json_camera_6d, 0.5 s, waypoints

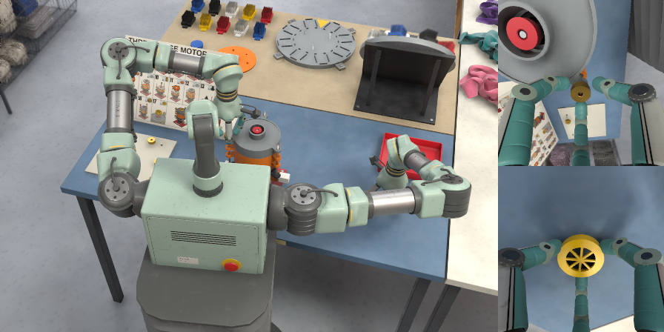R 437 114 1793, 0 68 74, 100 -5 5, 52, tips 0 -35 145, 29 17 145, -29 18 145. L -61 -94 1676, 0 68 73, 9 73 -68, 34, tips 0 25 146, 22 -13 146, -22 -12 146. Base. Camera 2211, 0 -68 -74
{"right": {"position": [0.437, 0.114, 1.793], "rotation": [-0.070, -0.736, 0.674, 0.998, -0.053, 0.047], "gripper": 0.052, "thumb": [0.000, -0.035, 0.145], "index": [0.029, 0.017, 0.145], "middle": [-0.029, 0.018, 0.145]}, "left": {"position": [-0.061, -0.094, 1.676], "rotation": [0.996, -0.067, 0.063, 0.092, 0.731, -0.676], "gripper": 0.034, "thumb": [0.000, 0.025, 0.146], "index": [0.022, -0.013, 0.146], "middle": [-0.022, -0.012, 0.146]}, "base": [0.000, 0.000, 0.000]}

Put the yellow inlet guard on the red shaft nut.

{"right": {"position": [0.437, 0.114, 1.792], "rotation": [-0.071, -0.736, 0.674, 0.998, -0.053, 0.047], "gripper": 0.038, "thumb": [0.000, -0.015, 0.139], "index": [0.003, 0.003, 0.134], "middle": [-0.005, 0.004, 0.135]}, "left": {"position": [-0.062, -0.094, 1.676], "rotation": [0.197, -0.722, 0.663, 0.980, 0.142, -0.137], "gripper": 0.036, "thumb": [0.000, 0.026, 0.147], "index": [0.022, -0.013, 0.146], "middle": [-0.022, -0.013, 0.146]}, "base": [0.000, 0.000, 0.000]}
